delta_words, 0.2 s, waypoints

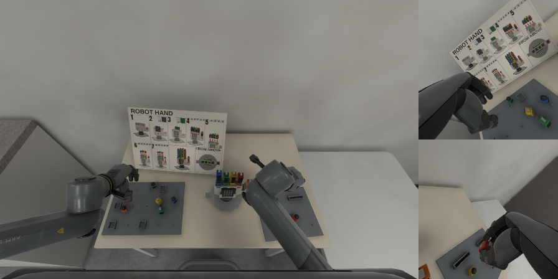R 258 624 271, 1 100 0, 89 -1 45, 18, tips 16 30 123, 25 65 124, 6 65 124, -14 42 56. L -276 620 271, 1 100 0, -1 0 -100, 33, tips 16 -22 123, 26 -72 124, 6 -71 125, -13 -40 66. Base. Head 0 53. Camera 800, 0 79 61, 100 0 0

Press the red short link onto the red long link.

R left 38 up 35 away 7 ccw 19 close 15t501512497i499494498m500495498r500500501 L right 0 open 1t500500500i500500500m500500500r500499500 B500500500
